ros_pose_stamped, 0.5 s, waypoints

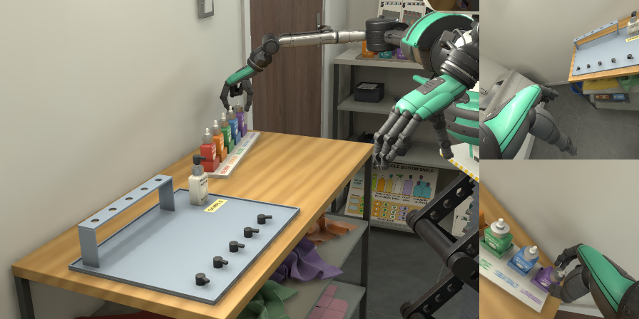R 507 -619 102, -1 0 -100, 94 -34 -1, 37, tips 15 21 124, 24 74 126, 6 73 125, -10 40 62, -22 40 56. L 370 363 275, 0 0 -100, -100 0 0, 96, tips 15 12 123, 21 -106 124, 4 -106 125, -13 -107 122, -28 -104 102. Base. Camera 797 1287 636, -14 -93 -34, -99 16 -3
right_pose: {position: {x: 0.5069, y: -0.6193, z: 0.1024}, orientation: {x: -0.817, y: -0.576, z: 0.006, w: 0.001}}
right_gripper: {position: 0.0374}
right_thumb: {thumb_x: 0.0151, thumb_y: 0.0208, thumb_z: 0.1243}
right_index: {index_x: 0.0235, index_y: 0.0737, index_z: 0.1255}
right_middle: {middle_x: 0.0064, middle_y: 0.0727, middle_z: 0.1253}
right_ring: {ring_x: -0.0101, ring_y: 0.0404, ring_z: 0.0618}
right_little: {little_x: -0.0216, little_y: 0.0403, little_z: 0.0556}
left_pose: {position: {x: 0.3699, y: 0.3634, z: 0.2745}, orientation: {x: 0.707, y: -0.707, z: 0.000, w: 0.000}}
left_gripper: {position: 0.0960}
left_thumb: {thumb_x: 0.0150, thumb_y: 0.0120, thumb_z: 0.1231}
left_index: {index_x: 0.0211, index_y: -0.1057, index_z: 0.1242}
left_middle: {middle_x: 0.0040, middle_y: -0.1062, middle_z: 0.1253}
left_ring: {ring_x: -0.0126, ring_y: -0.1069, ring_z: 0.1215}
left_little: {little_x: -0.0281, little_y: -0.1044, little_z: 0.1022}
base: {forward: 0.0000, left: 0.0000, turn_left: 0.000}

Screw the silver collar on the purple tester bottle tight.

right_pose: {position: {x: 0.5082, y: -0.6208, z: 0.1032}, orientation: {x: -0.767, y: -0.641, z: 0.002, w: -0.002}}
right_gripper: {position: 0.0344}
right_thumb: {thumb_x: 0.0151, thumb_y: 0.0228, thumb_z: 0.1243}
right_index: {index_x: 0.0236, index_y: 0.0700, index_z: 0.1255}
right_middle: {middle_x: 0.0064, middle_y: 0.0707, middle_z: 0.1253}
right_ring: {ring_x: -0.0100, ring_y: 0.0403, ring_z: 0.0656}
right_little: {little_x: -0.0210, little_y: 0.0389, little_z: 0.0593}
left_pose: {position: {x: 0.3703, y: 0.3636, z: 0.2742}, orientation: {x: 0.707, y: -0.707, z: 0.000, w: 0.001}}
base: {forward: -0.0003, left: -0.0004, turn_left: 0.000}
